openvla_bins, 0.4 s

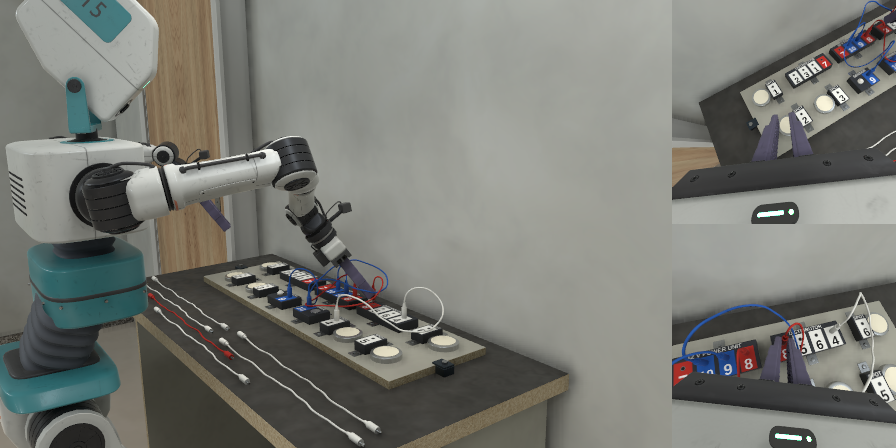R 77 162 1527, 60 75 28, 20 20 -96, 11. L -320 3 1826, 59 76 27, 19 20 -96, 19. Base. Camera 554, -3 -98 -21

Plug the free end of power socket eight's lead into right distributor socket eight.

129 131 129 128 128 128 0 128 128 128 128 128 128 37 128 128 128
